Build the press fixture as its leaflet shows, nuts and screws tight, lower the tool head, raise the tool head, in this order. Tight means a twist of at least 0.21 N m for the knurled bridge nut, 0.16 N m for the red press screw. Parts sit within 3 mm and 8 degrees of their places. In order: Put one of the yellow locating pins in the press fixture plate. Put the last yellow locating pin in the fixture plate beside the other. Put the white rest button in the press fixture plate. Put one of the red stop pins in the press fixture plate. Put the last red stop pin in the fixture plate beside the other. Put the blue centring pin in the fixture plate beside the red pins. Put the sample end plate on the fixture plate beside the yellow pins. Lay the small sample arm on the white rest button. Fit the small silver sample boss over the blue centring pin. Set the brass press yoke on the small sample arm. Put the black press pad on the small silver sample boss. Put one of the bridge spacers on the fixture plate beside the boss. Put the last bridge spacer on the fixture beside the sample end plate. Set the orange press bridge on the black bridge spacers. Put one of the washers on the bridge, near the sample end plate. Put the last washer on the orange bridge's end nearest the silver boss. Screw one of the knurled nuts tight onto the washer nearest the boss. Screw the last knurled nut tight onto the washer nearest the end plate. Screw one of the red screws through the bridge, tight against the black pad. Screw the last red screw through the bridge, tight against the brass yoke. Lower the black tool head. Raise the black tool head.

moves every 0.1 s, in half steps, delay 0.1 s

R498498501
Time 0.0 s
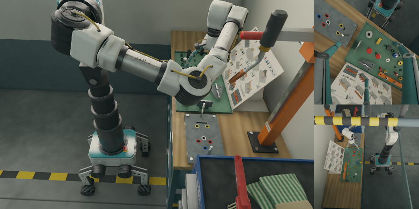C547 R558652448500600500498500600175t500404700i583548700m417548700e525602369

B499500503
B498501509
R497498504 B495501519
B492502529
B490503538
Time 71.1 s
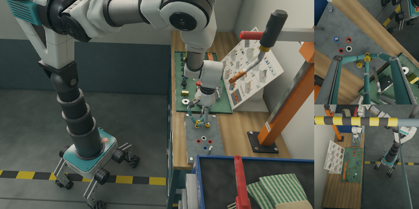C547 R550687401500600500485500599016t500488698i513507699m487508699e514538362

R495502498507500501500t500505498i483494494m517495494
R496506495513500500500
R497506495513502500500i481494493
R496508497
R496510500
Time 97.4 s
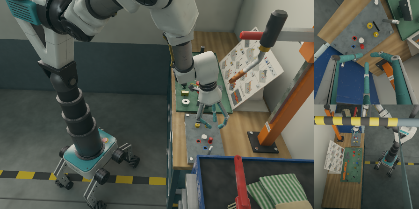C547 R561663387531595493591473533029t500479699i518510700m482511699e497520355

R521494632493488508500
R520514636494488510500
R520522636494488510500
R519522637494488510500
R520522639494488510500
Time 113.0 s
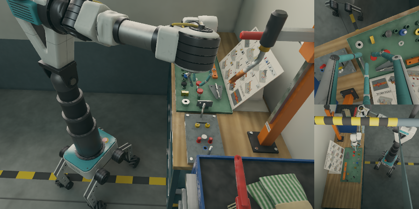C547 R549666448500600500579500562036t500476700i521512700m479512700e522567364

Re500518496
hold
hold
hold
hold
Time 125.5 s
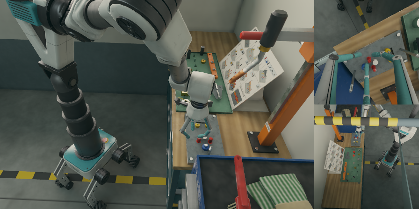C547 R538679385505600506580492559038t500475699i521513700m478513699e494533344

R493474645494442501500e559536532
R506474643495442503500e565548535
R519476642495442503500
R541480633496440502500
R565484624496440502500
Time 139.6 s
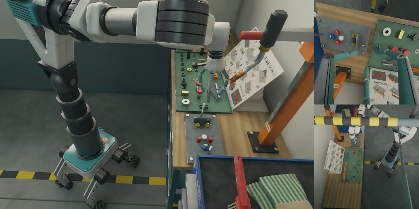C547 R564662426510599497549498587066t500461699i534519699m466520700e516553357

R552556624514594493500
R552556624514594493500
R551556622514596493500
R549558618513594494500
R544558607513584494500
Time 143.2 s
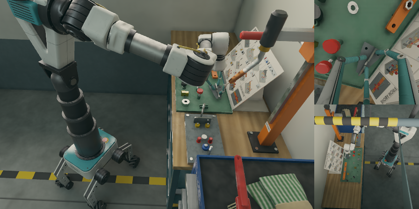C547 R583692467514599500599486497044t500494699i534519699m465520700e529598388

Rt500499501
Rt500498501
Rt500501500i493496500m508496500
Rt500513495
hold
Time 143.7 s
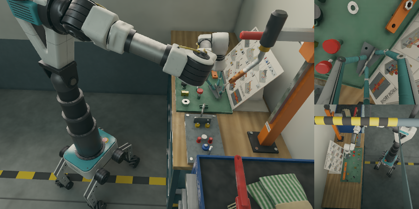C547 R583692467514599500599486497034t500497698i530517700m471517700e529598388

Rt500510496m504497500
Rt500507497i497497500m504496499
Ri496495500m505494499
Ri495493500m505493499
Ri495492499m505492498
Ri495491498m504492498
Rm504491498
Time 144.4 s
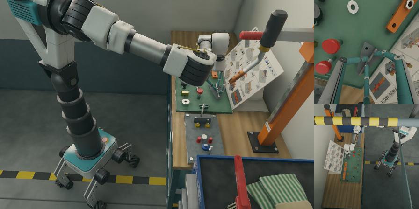C547 R583692467514599500599486497029t500501697i527516700m474515699e529598388

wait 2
R496478500
R495460498
R490430487
R477410471
R456406445
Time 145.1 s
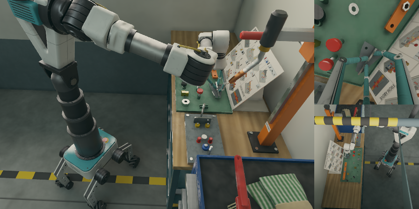C547 R582686466514599500599486497027t500500697i526515700m474514699e529594384

R440416420
R427428402
R420434396
R418438393e452356417
R418438393e441362422
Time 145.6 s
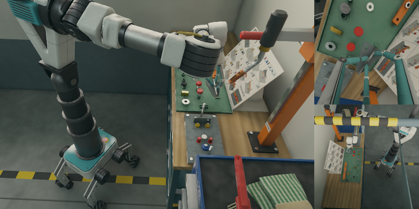C547 R570671449515599500599485497027t500500697i526515700m474514699e523567366

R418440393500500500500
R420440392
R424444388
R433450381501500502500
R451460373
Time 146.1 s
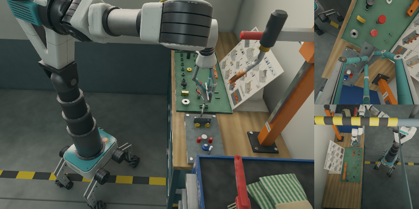C547 R555659426516599501599485497027t500500697i526515700m474514699e506540352

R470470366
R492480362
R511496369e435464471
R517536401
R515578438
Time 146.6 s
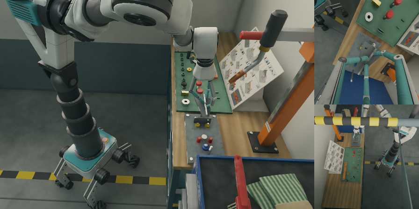C547 R551656399515599502599485497025t500500697i525514700m475513699e490527344

R508604470
R503608488i504507501m496508502
R498586496
R496560500
R496534502
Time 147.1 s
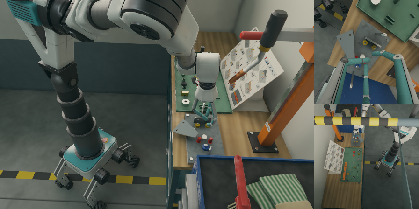C547 R553675393514599501599486497033t500508694i526515699m474515700e498536346

R496518502
R496508502
hold
hold
hold
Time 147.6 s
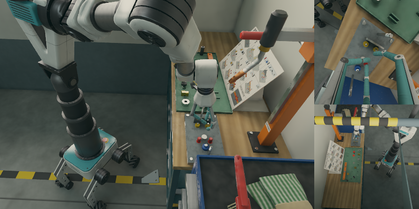C547 R553679393515599501599485497034t500508694i526516699m473515700e500538346

hold
hold
R498498501
R498500501
hold
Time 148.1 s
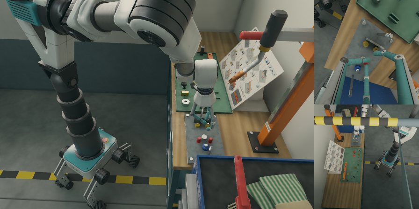C547 R553679394515599501599485497034t500508694i526516699m473515700e500538346

hold
R496498502
hold
hold
R498488501t500469506i493496500m507496500
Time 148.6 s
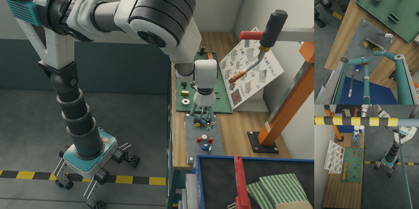C547 R553679394515599501599485497034t500508694i526516699m473515700e500538346

R498478501t500463506i498499500m502499500
R498470501t500467504i502501500m499501500
R496472502
R496480502
hold
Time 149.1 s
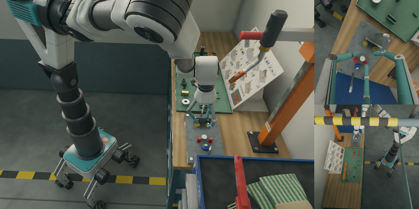C547 R553674394515599501599485497049t500469700i527516699m473516700e498535346

hold
hold
hold
R483490501t500495500i504502500m495502500e492500493
R468480502t500492500i507504500m493504500
R448468503
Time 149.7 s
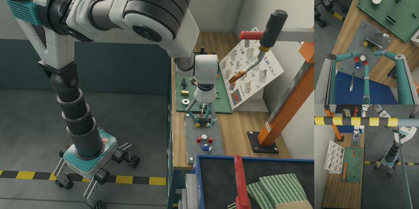C547 R551673394515599501599485497058t500464700i531518699m469518700e496534345

R436462501t500496500
R439464502
R452472501
R470482503
hold
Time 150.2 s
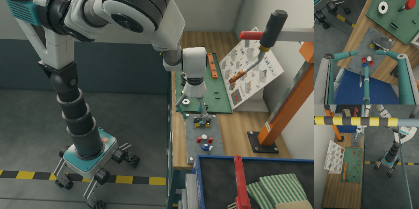C547 R541667394515599501599485497065t500461700i534520699m467519700e489529343

hold
hold
hold
B498503505
B495509513
B491516521
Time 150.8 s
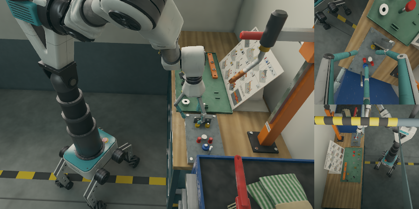C547 R540667395514599501599486498065t500461700i534520699m466519700e488528345

B487523530
B483529539
B480534547
B477539554
B474543561
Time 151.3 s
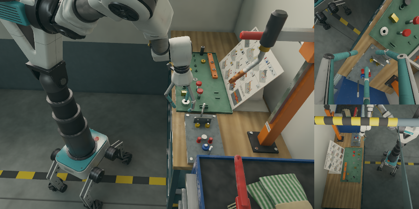C547 R527666416514599503598485512065t500461700i534520699m466519700e481528360

B470547567
B468550571
R496498497 B466553575
B464555579
B463557581
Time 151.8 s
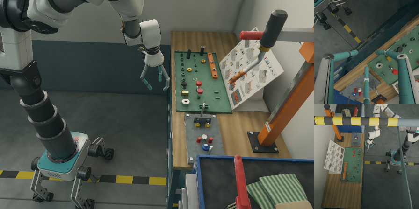C547 R495667449513599507592485537066t500461700i534520699m466519700e466528383

B463557582
B463557582
B463557581
B464556579
B466554576
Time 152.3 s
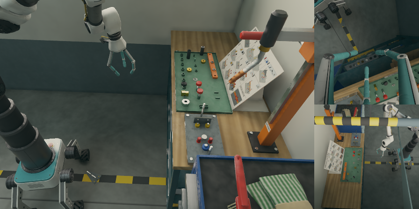C547 R448667475510599510576486563066t500461700i534520699m466519700e441528404

B468551572
B470547567
B473543561
B476539555
B479534548
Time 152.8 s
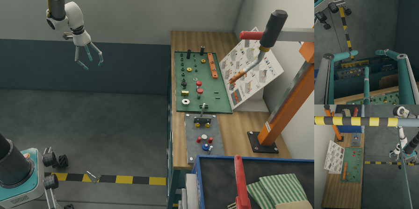C547 R405666485507599513557485581066t500461700i534520699m466519700e417528414

B483528540
B487523531
B491517523
B494510514
hold
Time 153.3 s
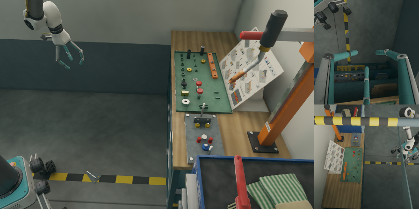C547 R384666485506599514547485587066t500461700i534520699m466519700e406528417

hold
hold
hold
hold
hold
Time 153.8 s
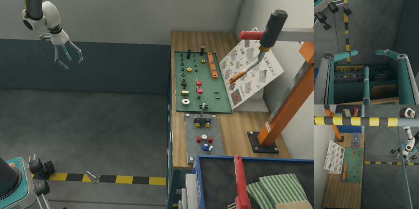C547 R384667486505599513547486587066t500461700i534520699m466519700e406528417

B496500501
B487501504
B475502507
B463502511
B453503514
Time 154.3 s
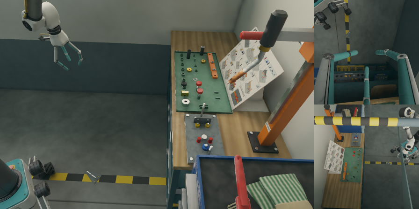C547 R385667481506599513545486588066t500461700i534520699m466519700e410528410

B445504516
B439504517
B436504518
B437504519
B440504518
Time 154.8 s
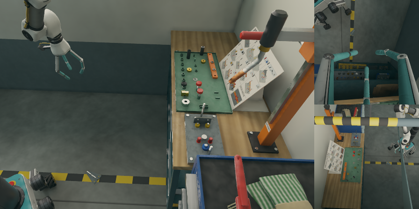C547 R394666459505599514540485591066t500461700i534520699m466519700e423528391

R498500501 B445503516
B452503513
B462502511
B474502508
B487501504
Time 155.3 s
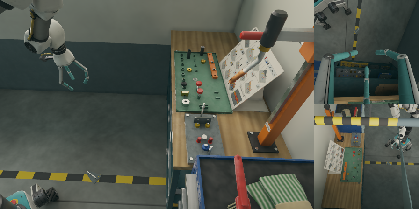C547 R403667442504599514535485593066t500461700i534520699m466519700e434528377

hold
hold
hold
hold
hold
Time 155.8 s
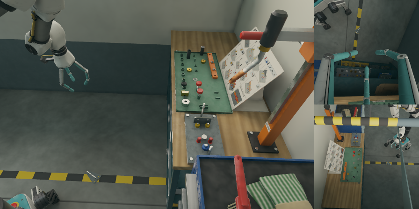C547 R403667442504599514534485593066t500461700i534520699m466519700e435528376

R497500499
R497504499e495504509
R499514498e491508513
R499522498e487514515
R499532498e487522515
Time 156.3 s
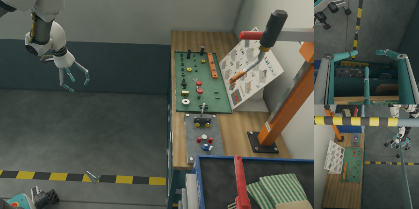C547 R403668442504599514534485593066t500461700i534520699m466519700e433529377

R499540498e485530516
R498548496e485538516
R496556497e485544520
R496560497e488550521
R497558499e487548519
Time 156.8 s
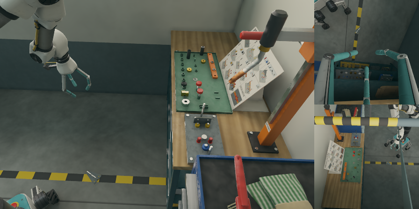C547 R403678442504599514534485593066t500461700i534520699m466519700e431536380

R499556498e486548518
R499552498e485546516
R499548498e485544514
R499548498499500498500e485544514
R499550498e485546514
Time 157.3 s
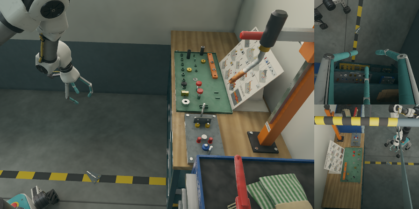C547 R403690442504599514534485593066t500461700i534520699m466519700e428545382

R498550496e482546513
R498552496e482546513
R498554496e481546516
R499554498e481546516
R499556498e482548518
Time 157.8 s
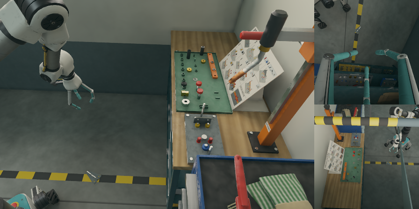C547 R403701442505599514534486593066t500461700i534520699m466519700e424554384

R499554498e481548516
R498552496e479546517
R500550496e478544515
R499548498500500500500e478544515
R499552498e481548516
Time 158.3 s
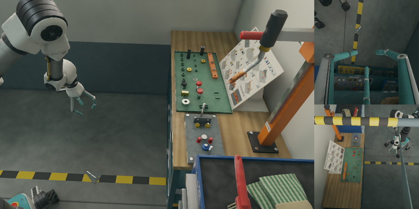C547 R403712442505599514534486593066t500461700i534520699m466519700e420563386

R499554498e480548518
R501552497e479548517
R501550497e476546516
R500552496e476548516
R498550496e475546516
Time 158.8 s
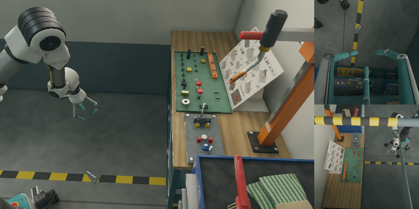C547 R403723442505599513534486593066t500461700i534520699m466519700e416572388

R499552498e477550517
R501552497e479550517
R501550497e477548517
R501550497e477548517
R499548498e477548517
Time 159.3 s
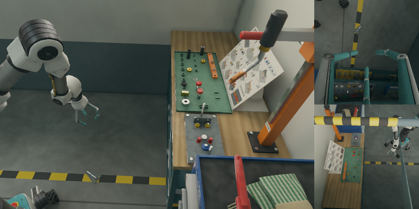C547 R403735442505599513534486593066t500461700i534520699m466519700e411582389

R498548496e477548517
R499546498e476548516
R501550497e478552515
R499552498e478554515
R501552497e476552516
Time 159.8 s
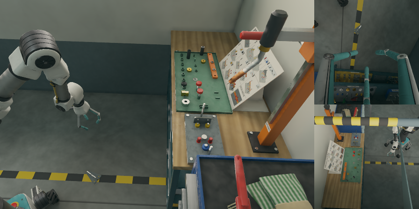C547 R403745442505599513534486593066t500461700i534520699m466519700e407591391

R501550497e476552516
R499548498e476550516
R499544498e473546517
R499538498e468540517
R499528498501500502500e476532516
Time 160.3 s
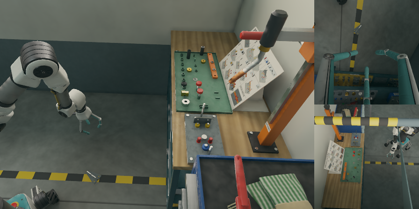C547 R403756442505599513534486593066t500461700i534520699m466519700e401600392

R499520498e486524513
R499510498503500501500e498516510
Re502512508
hold
hold
